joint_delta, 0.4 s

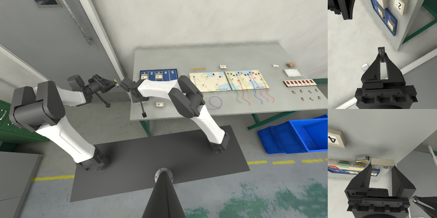R joints 51 48 72 35 113 42, 425 87 55, 55 6 -84, -7 100 2, 54. L joints -12 27 124 -39 36 47, 519 237 144, 69 -68 -23, 15 44 -89, 15. Camera 16 -9 706, 44 -6 -89, -14 -99 0

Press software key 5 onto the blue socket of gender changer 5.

R428333755334329258490 L541487526492494496490
